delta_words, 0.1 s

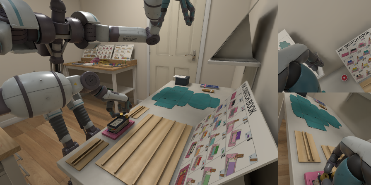R -99 363 611, 11 99 5, 93 -12 35, 5, tips 22 40 132, 27 74 135, 9 56 78. L 168 -84 717, 0 100 0, -84 0 54, 119, tips 22 14 152, 30 -130 154, 6 -130 154. Base. Camera 412, -1 36 93, 100 2 0

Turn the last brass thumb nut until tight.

R up 22 cw 1 open 11t501491500i498510499m500499506 L right 0 B500500500
